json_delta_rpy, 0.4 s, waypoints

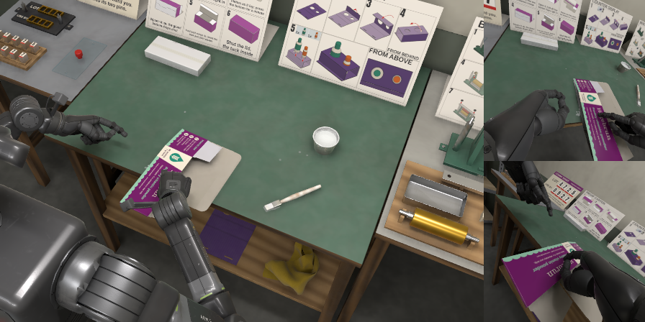R 397 -56 816, 14 20 -97, 89 40 21, 0, tips 32 78 95, 29 110 122, 5 40 64, -10 38 59, -22 37 54. L 426 129 888, -14 -76 -63, -95 -7 30, 0, tips 33 -78 94, 29 -110 121, 5 -40 64, -10 -38 59, -22 -37 54. Base. Camera -193 -522 1976, 54 24 -81, 42 -91 1

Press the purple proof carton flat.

{"right": {"position": {"x": -3.3, "y": 0.9, "z": -27.4}, "rotation": {"roll": 0.5, "pitch": -0.5, "yaw": 0.0}, "thumb": {"thumb_x": 0.4, "thumb_y": 0.1, "thumb_z": 0.7}, "index": {"index_x": -0.2, "index_y": 0.3, "index_z": 0.3}, "middle": {"middle_x": 0.0, "middle_y": 0.0, "middle_z": -0.1}, "ring": {"ring_x": 0.1, "ring_y": 0.4, "ring_z": 0.4}, "little": {"little_x": 0.1, "little_y": 0.0, "little_z": -0.1}}, "left": {"position": {"x": -0.2, "y": 0.0, "z": -0.1}, "thumb": {"thumb_x": 0.7, "thumb_y": -0.7, "thumb_z": -0.2}, "index": {"index_x": -0.2, "index_y": -0.6, "index_z": 0.3}, "middle": {"middle_x": -0.1, "middle_y": -0.3, "middle_z": 0.6}, "ring": {"ring_x": 0.0, "ring_y": -0.5, "ring_z": -0.4}, "little": {"little_x": 0.3, "little_y": 0.0, "little_z": -0.4}}, "base": {"forward": -0.1, "left": 0.1, "turn_left": 0.0}}
